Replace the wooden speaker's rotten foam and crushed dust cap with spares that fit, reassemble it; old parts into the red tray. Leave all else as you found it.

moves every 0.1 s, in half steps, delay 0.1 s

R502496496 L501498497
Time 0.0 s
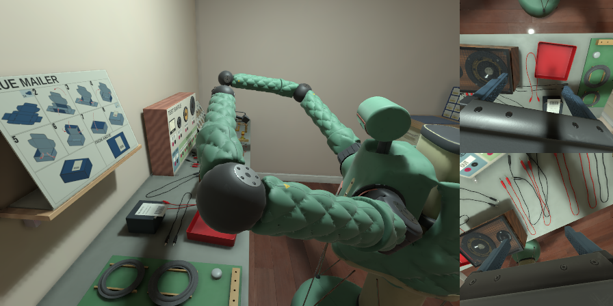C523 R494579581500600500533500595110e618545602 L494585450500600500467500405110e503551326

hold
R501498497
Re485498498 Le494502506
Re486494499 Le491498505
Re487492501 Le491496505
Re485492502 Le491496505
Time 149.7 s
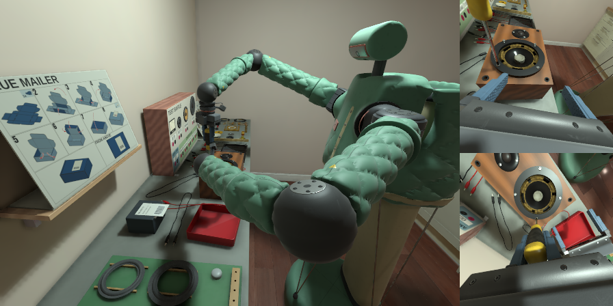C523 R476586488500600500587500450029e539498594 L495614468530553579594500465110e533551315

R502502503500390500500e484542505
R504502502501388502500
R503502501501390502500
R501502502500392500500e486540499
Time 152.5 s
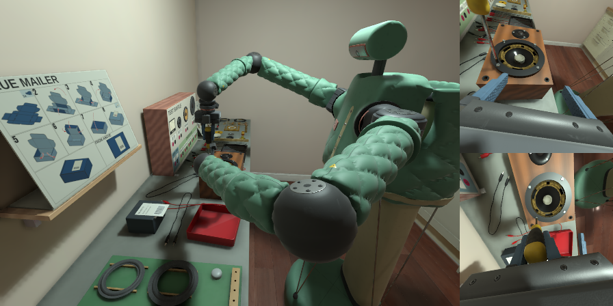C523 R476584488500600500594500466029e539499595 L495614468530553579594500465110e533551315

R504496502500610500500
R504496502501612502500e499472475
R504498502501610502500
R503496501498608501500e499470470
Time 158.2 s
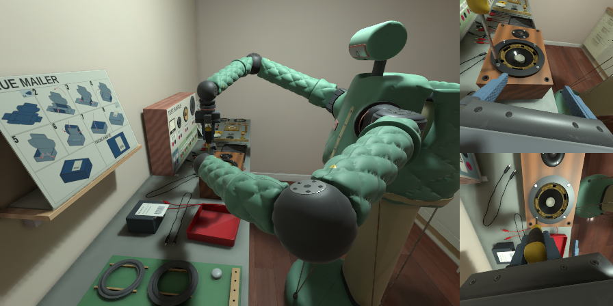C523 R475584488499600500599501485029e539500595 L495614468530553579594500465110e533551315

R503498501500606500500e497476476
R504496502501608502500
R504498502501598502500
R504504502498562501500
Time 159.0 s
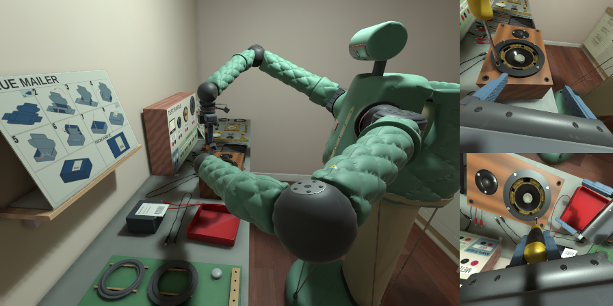C523 R476586488500600500542500409029e540492591 L495614468530553579594500465110e533551315

R503502501501412502500
R502502503500394500500e482548508
R500502504500392500500
R502502503500390500500e482546506
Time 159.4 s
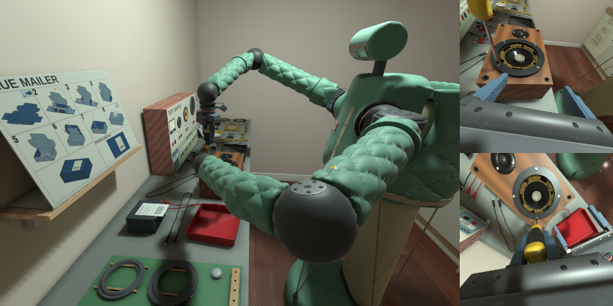C523 R476586488499600500582501443029e539497594 L495614468530553579594500465110e533552315

R502502503500392500500
R503502501500390500500e483544503
R501502502500392500500
R501502502500392500500e486538499
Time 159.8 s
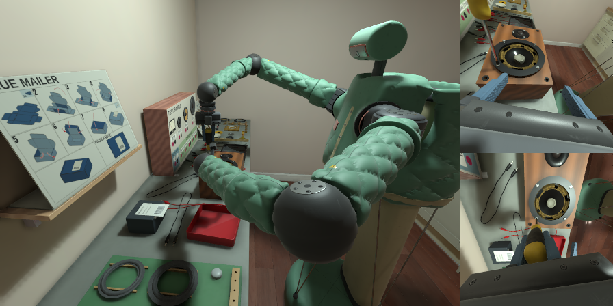C523 R476586488500600500598501521029e537504596 L495614468530553579594500465110e533551315

R502502503500388500500
R504502502500390500500
R504502502500392500500e487540501
R502502503500392500500
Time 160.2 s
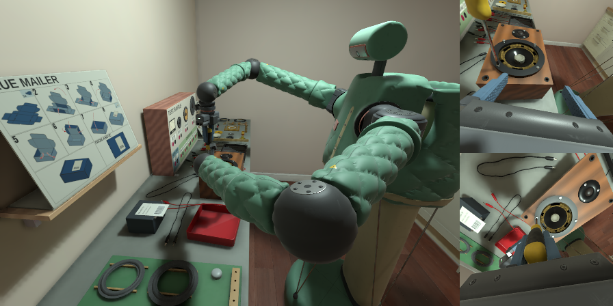C523 R476586488500600500551500586029e536511598 L495614468530553579594500465110e533551315

R501502502500390500500e487532494
R501502502500392500500
R503502501500400500500
R504502502500436500500
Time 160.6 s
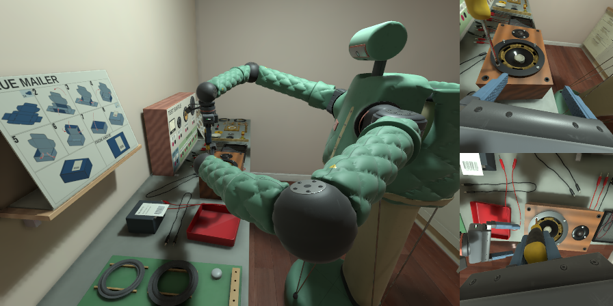C523 R476586488500600500464500593029e535517599 L495614468530553579594500465110e533552315

R502502503500474500500
hold
hold
R504494502
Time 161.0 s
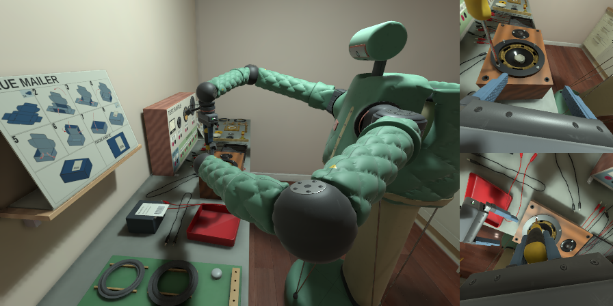C523 R475586488501600500447500585029e535518599 L495614468530553579594500465110e533551315

R504486502e495498491
R504486502e495498491
R503490501498508501500e494500490
R503496501498546501500
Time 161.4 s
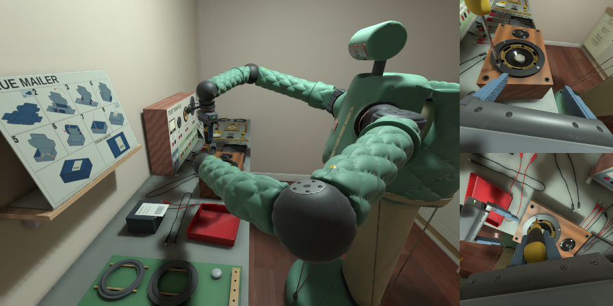C523 R476584488500600500447500585029e535517599 L495614468530553579594500465110e533551315

R502496503500588500500
R502496503500608500500e496484486
R501496502500610500500
R504496502500608500500
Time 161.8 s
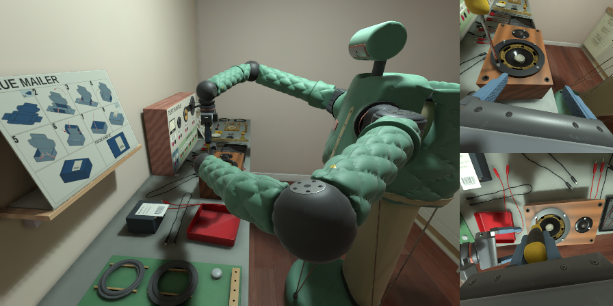C523 R475584488500600500510500600029e536513599 L495614468530553579594500465110e533551315

R504496502498610501500e499480487
R502496503499608503500
R502496503501610502500
R504498502500610500500e497482483
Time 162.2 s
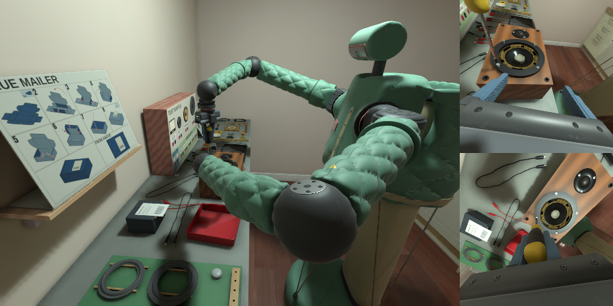C523 R475584488499600500580501560029e537507598 L495614468530553579594500465110e533551315

R503496501498610501500
R503496501498610501500e498478480
R504496502500612500500
R504496502500612500500e497474476
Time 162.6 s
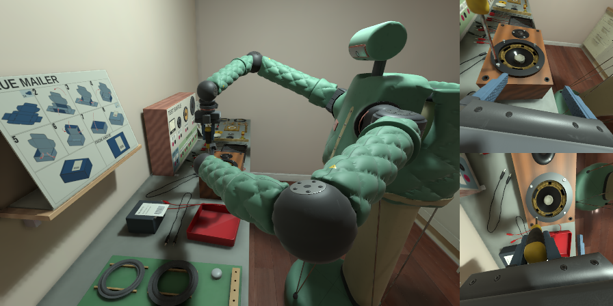C523 R475584488499600500598501480029e539501596 L495614468530553579594500465110e533551315

R504496502500610500500
R504496502500608500500
R503496501501610502500e499470470
R503498501501610502500
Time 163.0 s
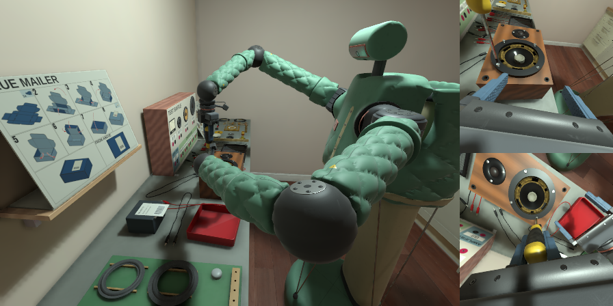C523 R476584488500600500541501409029e541491591 L495614468530553579594500465110e533551315

R503496501500610500500e499468468
R504496502498610501500
R503494501499614503500
R504496502500614500500e502464457
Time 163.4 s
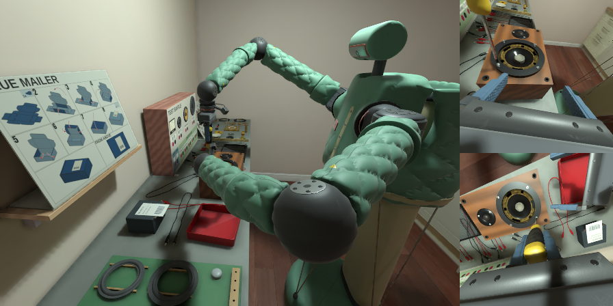C523 R476584488499600500458500409029e543481585 L495614468530553579594500465110e533551315

R504496502500614500500
R503498501500604500500
R503506501500564500500
R501512502
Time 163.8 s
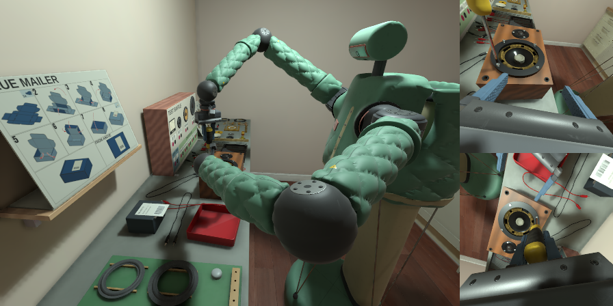C523 R476585488500600501409500458029e546472578 L495614467530553579594500465110e533551315

R502508503
R502502503500488500500
R502502503500446500500
R502502503500404500500e473554525
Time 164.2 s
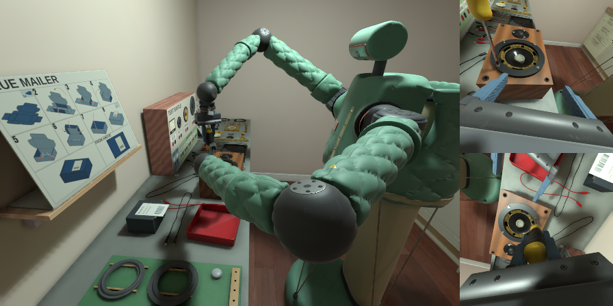C523 R476586488500600501418500443029e545475580 L495614468530553579594500465110e533551315

R502502503500386500500
R504502502500382500500
R502502503500384500500e476562526
R502502503500386500500
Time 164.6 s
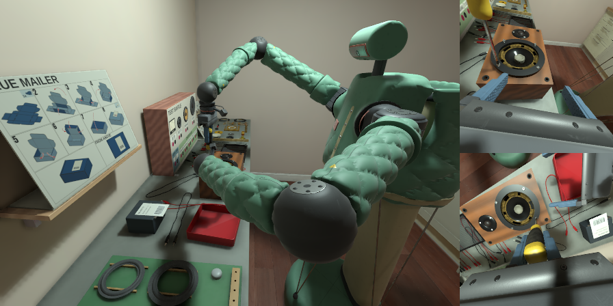C523 R476586488500600501488501401029e542485587 L495614468530553579594500465110e533551315

R504502502500386500500
R504502502500390500500e481554516
R502502503500388500500
R502502503500388500500e481552511
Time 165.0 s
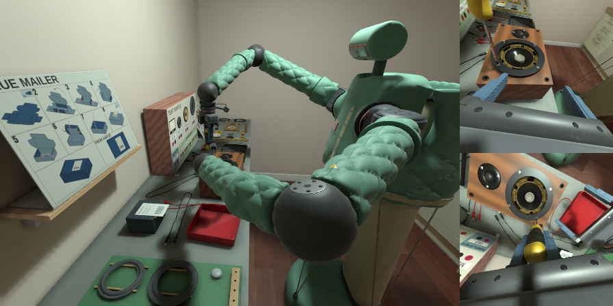C523 R476586488499600500566501425029e540494592 L495614468530553579594500465110e533552315

R502502503500386500500
R502502503500388500500e483546507
R502502503500388500500
R501502502500386500500
